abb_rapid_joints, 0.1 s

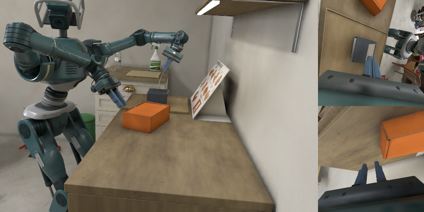R joints 125 45 -125 130 -124 64 94, 483 -171 129, 70 1 -72, -1 100 0, 22. L joints 124 54 -121 73 -44 104 131, 452 335 207, -29 -38 -88, -86 -30 41, 0. Torso joints 366. Base. Camera 1063 -1116 449, -38 88 -28, 91 41 5
T_ROB_R: MoveAbsJ [124.7,45.4,-124.7,129.8,-124.4,64.0,94.3], vmax, fine, tool0;
T_ROB_R: g_MoveTo 22.2;
T_ROB_L: MoveAbsJ [124.1,53.8,-120.7,72.8,-44.2,104.3,131.2], vmax, fine, tool0;
T_ROB_L: g_MoveTo 0.3;
Set_torso [366.4];
Set_base [0.0,0.0,0.0];

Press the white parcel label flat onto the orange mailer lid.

T_ROB_L: MoveAbsJ [124.0,53.8,-120.7,72.7,-44.1,104.4,131.2], vmax, fine, tool0;
T_ROB_L: g_MoveTo 0.0;
Set_base [0.1,-0.2,0.0];
